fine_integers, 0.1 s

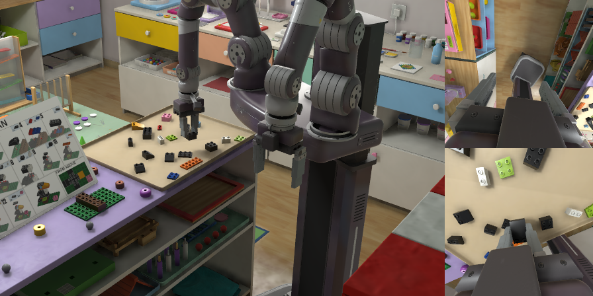R 123 -445 840, 0 1 -100, -100 0 0, 30. L 301 280 1075, 0 0 -100, 30 -95 0, 94. Base. Camera 1082 1265 1777, -48 -75 -45, -85 53 1
12340,-44488,83975,-22207,22201,134,3033,30084,28011,107540,-31023,-4764,23,9400,0,0,0

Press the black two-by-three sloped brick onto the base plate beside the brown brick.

16254,-43065,84116,-23927,20346,153,1944,30087,28021,107536,-31036,-4766,33,9400,4,-1,3
